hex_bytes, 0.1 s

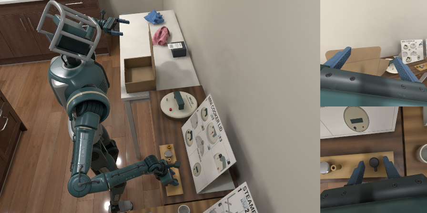R 15 1129 596, 45 88 13, 27 1 -96, 47. L -265 797 1468, 96 7 -27, -27 13 -95, 110. Base. Camera 1196, -3 72 69, 100 5 0

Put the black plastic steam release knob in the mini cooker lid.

80080080080080080091E800800800800800800000800800800
